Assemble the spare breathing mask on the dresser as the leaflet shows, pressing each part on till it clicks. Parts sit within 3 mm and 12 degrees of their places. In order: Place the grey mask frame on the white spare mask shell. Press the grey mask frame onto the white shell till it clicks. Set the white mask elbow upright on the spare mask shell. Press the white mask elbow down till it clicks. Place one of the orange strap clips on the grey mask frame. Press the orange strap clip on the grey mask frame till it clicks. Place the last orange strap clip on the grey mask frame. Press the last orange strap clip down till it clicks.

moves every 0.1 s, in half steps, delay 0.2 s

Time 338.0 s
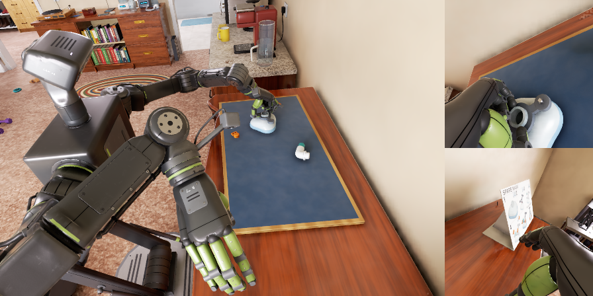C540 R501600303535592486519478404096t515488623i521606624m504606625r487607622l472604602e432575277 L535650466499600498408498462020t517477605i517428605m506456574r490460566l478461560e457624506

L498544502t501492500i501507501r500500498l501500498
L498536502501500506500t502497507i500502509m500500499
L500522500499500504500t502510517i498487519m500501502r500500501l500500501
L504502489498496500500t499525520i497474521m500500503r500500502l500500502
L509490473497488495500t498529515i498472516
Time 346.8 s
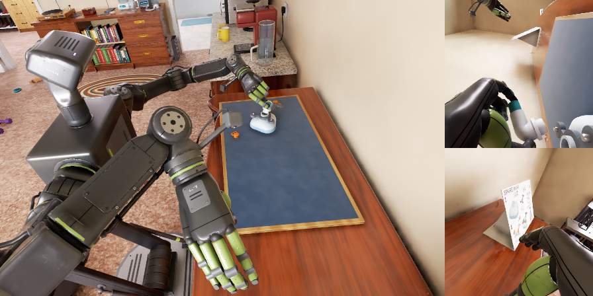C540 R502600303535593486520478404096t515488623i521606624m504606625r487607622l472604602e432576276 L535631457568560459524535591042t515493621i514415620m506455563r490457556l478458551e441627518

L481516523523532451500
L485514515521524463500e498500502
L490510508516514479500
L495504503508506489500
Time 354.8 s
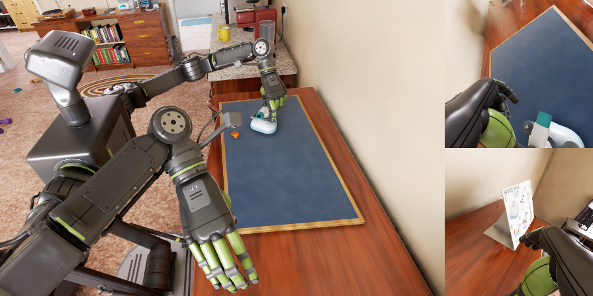C540 R502601304535593486520478404096t515488623i521606624m504606625r487607622l472604602e432576277 L536636453501600506477494597047t513498621i515415620m506457574r490460566l479461559e466606496

L393526508505514472500t501495497i500499500
L390544510507514471500t500495497i500502498m500500499r500499499l500500499
L399556510507512475500t501496499i501504499m500499500r500499500l500499500e404518566
L409562507506512479500l500500501
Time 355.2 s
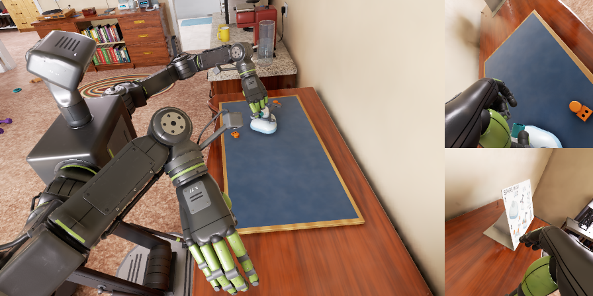C540 R502600303535593486519478404096t515488623i521606624m504606625r487607622l472604602e431576276 L520638453518598508484494599025t516481608i516426608m506457574r490460566l479461559e452611512

L432554504505510485500m500500501r500500501l500500501
L457538502504506491500t500498500i500501500
L478520500
L492506499500500498500t499500499i500503499m500500499r500500499l500500499
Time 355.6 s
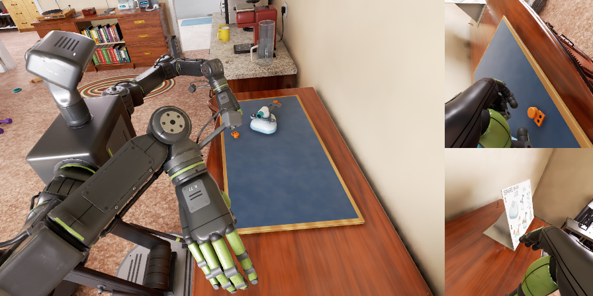C540 R502600303535593486520478404096t515488623i521606624m504606625r487607622l472604602e432576277 L502650454535593511491492599020t517478607i517430607m506456574r490459566l479461560e433615524

L498498500t500501500i500500501m500500499r500501500
Lt500499500i500499500m501500500
Lt501499500m500500501
L507496495t500499500i500499500l501500500
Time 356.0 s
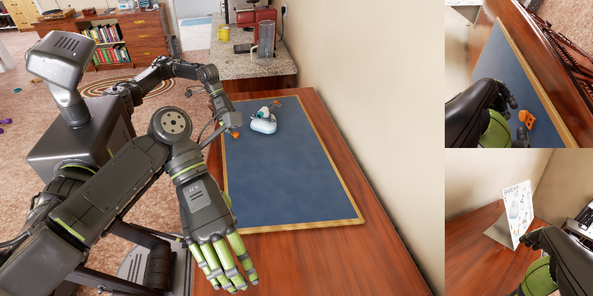C540 R502600303535593486520478404096t515488623i521606624m504606625r487607622l472604602e432576277 L499653454537592512492491599018t517477606i517431607m506456574r490459566l478461560e430615525

L520494490500498500500r500499500
L527496487
L525500486502496500500
L514502492
L503498496
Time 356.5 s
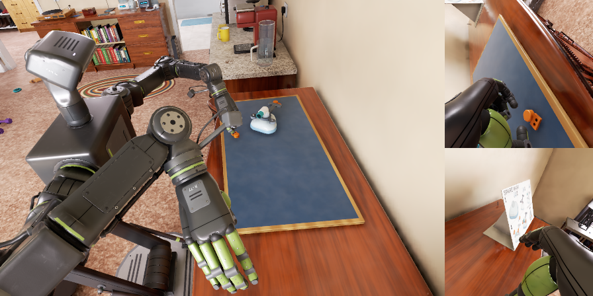C540 R502600303535593486520478404096t515488623i521606624m504606625r487607622l472604602e432576277 L503652453537592512491491599018t517476606i517430608m506456575r490460566l479461559e434616523

L498498500
hold
hold
L500508500504500503500
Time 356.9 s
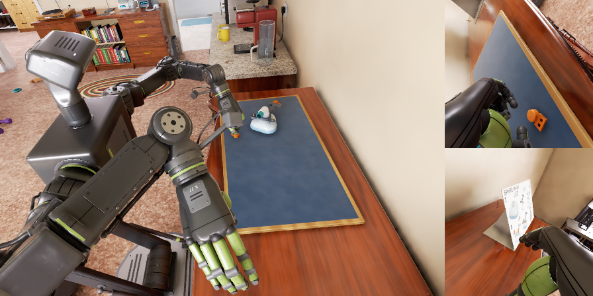C540 R502600303535593486520478404096t515488623i521606624m504606625r487607622l472604602e432576277 L505652452536592513489490599018t517476606i517430608m506456575r490460566l479461559e436616522

L500518500507500503500
L500530498507502503500
L498538500507502503500
L498532500
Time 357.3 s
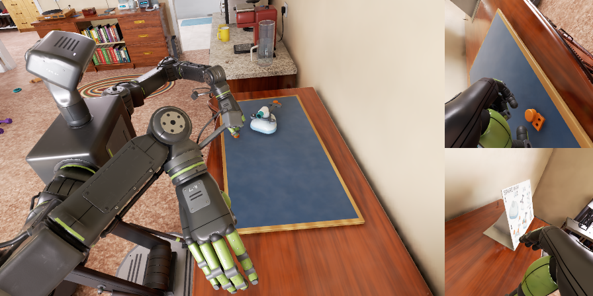C540 R502600303535593486520478404096t515488623i521606624m504606625r487607622l472604602e432576277 L505654452535592515490488599018t517476606i517430608m506456575r490460566l479461559e438616521

L498520500
L498508500
hold
hold
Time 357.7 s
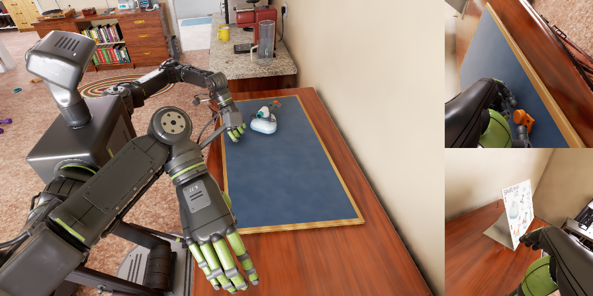C540 R502600303535593486520478404096t515488623i521606624m504606625r487607622l472604602e432576277 L506661452534592518491484598018t517476606i517430608m506456575r490460566l479461559e439618521

L500498500494500497500t500497500i500503500
L500498500489500494500t501495500i501505500
L500498502491500494500
Li501505500
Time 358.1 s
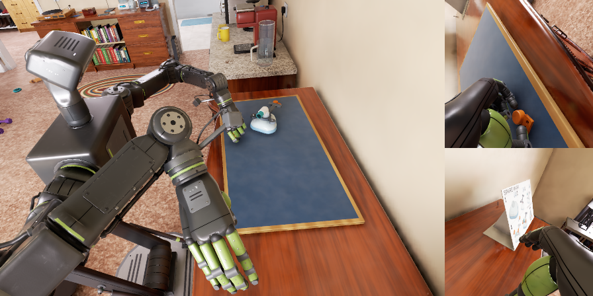C540 R502600303535593486520478404096t515488623i521606624m504606625r487607622l472604602e432576277 L506661451534592517491486599017t517476606i517431607m506456575r490460566l479461559e438619521

L498498500498500500500i500505500
Lt500499500i500505500
Lt500498500i499500500
Lt500501500i500501500
